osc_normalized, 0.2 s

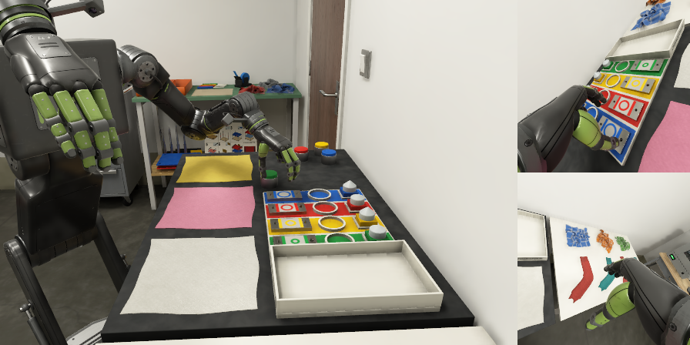R 528 -171 350, 0 0 -100, 100 0 0, 96, tips 15 -12 123, 21 106 124, 4 106 125, -13 107 122, -28 104 102. L 409 384 93, 14 -5 -99, -98 -12 -13, 74, tips 15 -2 125, 24 -91 126, 6 -91 125, -10 -41 66, -21 -39 59. Base. Camera 978 -369 494, -60 70 -38, 77 64 -2

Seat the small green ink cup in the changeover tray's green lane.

[0.000, 0.000, 0.000, 0.000, 0.000, 0.000, -1.00, 0.000, 0.000, 0.000, 0.000, 0.000, 0.000, 0.000, 0.000, 0.000, 0.000, 0.000, 0.000, 0.000, 0.000, 0.000, -0.118, 0.105, 0.000, 0.016, 0.047, 0.190, -0.53, 0.000, 0.000, 0.000, 0.000, 0.000, 0.000, 0.000, 0.000, 0.000, 0.000, 0.000, 0.000, 0.000, 0.000, 0.000, 0.000, 0.000, 0.000]
